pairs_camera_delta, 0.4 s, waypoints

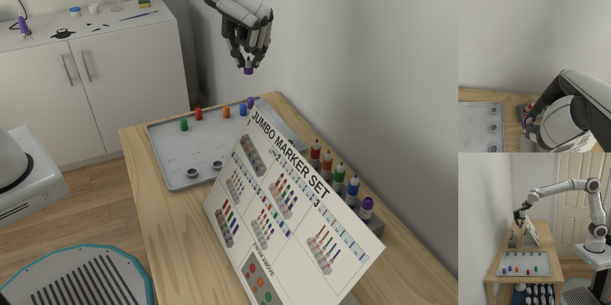R 49 -220 890, 7 77 64, 97 9 -21, 4, tips 21 47 176, 23 80 178, 9 65 89, -14 61 80, -31 59 72. Base. Camera 715, -6 -77 -64

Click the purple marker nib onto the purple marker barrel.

position x=+70 y=+40 z=-130 rotation rx=-0.2 ry=+2.9 rz=+1.8 grip=-4 thumb thumb_x=+2 thumb_y=+14 thumb_z=-4 index index_x=+2 index_y=-14 index_z=-5 middle middle_x=+0 middle_y=+0 middle_z=+0 ring ring_x=+0 ring_y=+0 ring_z=+0 little little_x=+1 little_y=+0 little_z=+0
